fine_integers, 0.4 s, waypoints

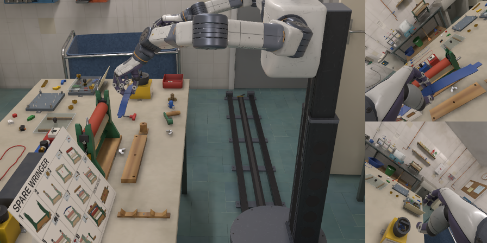R 573 -440 333, 49 -4 -87, 86 -8 50, 52, tips 15 13 124, 24 80 125, 7 80 125, -10 40 66, -22 39 59. L 636 163 292, 0 0 -100, -100 1 0, 20, tips 16 -28 124, 25 -63 126, 7 -63 126, -10 -42 56, -22 -42 51. Base. Camera 348 1574 882, 6 -89 -45, -100 -5 -2
57285,-44003,33342,20035,18364,4881,5164,1533,1338,12429,2380,7977,12510,655,8028,12520,-966,4020,6608,-2178,3887,5923,63610,16287,29165,22134,-22275,-47,2019,1565,-2776,12423,2473,-6265,12590,729,-6326,12557,-1044,-4236,5617,-2199,-4204,5110,0,0,0

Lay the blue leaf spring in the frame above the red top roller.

57371,-44044,33325,20037,18370,4873,5163,1538,1347,12430,2379,8072,12501,650,8076,12508,-969,4031,6559,-2163,3884,5928,73751,16823,29833,22229,-22176,-53,550,1922,-5389,11516,2191,-4827,12040,540,-4999,12001,-1064,-4260,5594,-2154,-4182,5126,-5,2,2
